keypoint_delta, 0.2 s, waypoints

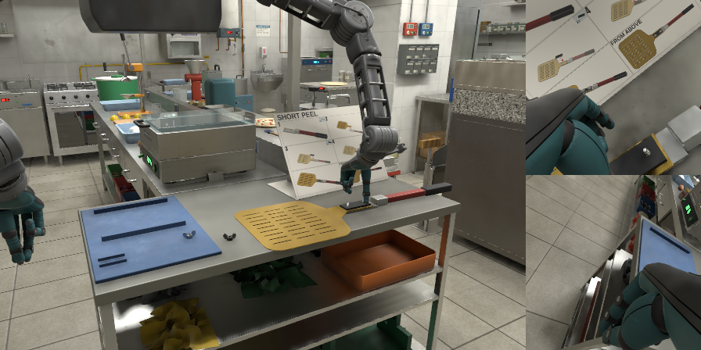R -430 350 642, 7 98 -17, -23 18 96, 0, tips 15 42 125, 24 51 126, 7 51 125, -10 41 61. L 281 433 1171, 0 100 1, 42 1 -91, 69, tips 15 3 125, 20 -98 127, 4 -64 116, -10 -40 66. Base. Camera 484, 0 30 95, 100 1 0

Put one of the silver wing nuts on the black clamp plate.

R500500500t500504499i499497499m500498499r500500500 L500500500511500476489500524t500509497i504492497m502462509r500500499 B500500500
